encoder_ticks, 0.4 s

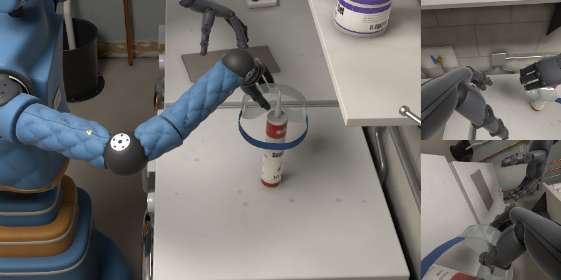R joints 98 35 -72 77 102 -63 -67, 663 -133 212, 53 6 -85, -12 99 0, 39, tips 17 17 124, 26 72 125, 6 72 125, -15 71 121. L joints 111 30 -82 107 64 -75 108, 577 14 259, 14 -53 -84, -97 -26 0, 90, tips 17 6 124, 28 -99 125, 6 -100 125, -17 -100 121. Torso joints 295. Camera 471 -1382 1194, 4 74 -67, 100 -4 1
3166,2446,1234,2928,3209,1326,1283,39,17,17,124,26,72,125,6,72,125,-15,71,121,3305,2384,1116,3266,2771,1196,3277,90,17,6,124,28,-99,125,6,-100,125,-17,-100,121,295

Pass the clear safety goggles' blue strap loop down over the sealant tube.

3064,2468,1205,2965,3171,1423,1252,24,18,34,121,25,62,123,6,66,123,-15,69,121,3304,2384,1115,3266,2769,1197,3277,90,17,6,124,28,-100,125,6,-100,125,-17,-99,121,296
